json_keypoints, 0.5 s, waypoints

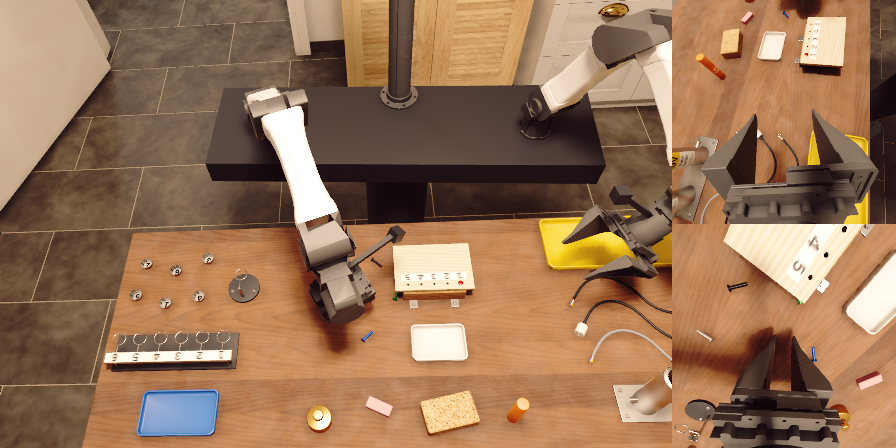R 468 -57 47, -5 13 -99, 84 55 3, 22. L 435 310 141, 26 -67 -70, -95 -31 -6, 74. Camera 937 -18 1008, -54 -10 -83, -6 100 -7
{"right": {"points": [474.4, -72.6, 166.2, 450.5, -68.6, 46.8, 485.5, -45.5, 48.0]}, "left": {"points": [403.5, 390.7, 224.2, 390.0, 295.7, 138.0, 479.3, 324.8, 143.4]}}

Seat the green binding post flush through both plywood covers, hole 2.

{"right": {"points": [476.7, -35.7, 142.3, 452.3, -32.0, 23.0, 484.6, -5.2, 24.6]}, "left": {"points": [403.4, 390.7, 224.1, 389.9, 295.7, 138.0, 479.2, 324.8, 143.3]}}
